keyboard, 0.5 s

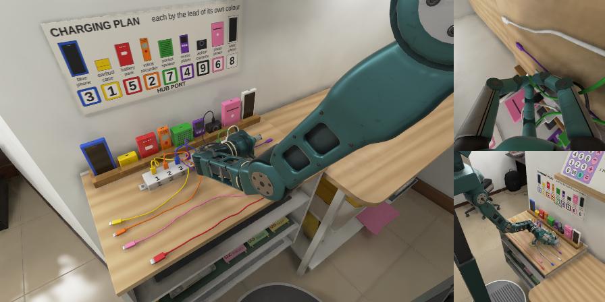R 88 547 663, 36 48 80, -84 54 6, 8, tips 0 -9 149, 12 7 152, -12 7 152. Base. Camera 592, 1 67 74, 100 -1 0

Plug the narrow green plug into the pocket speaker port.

> a3 f3 w3 x8
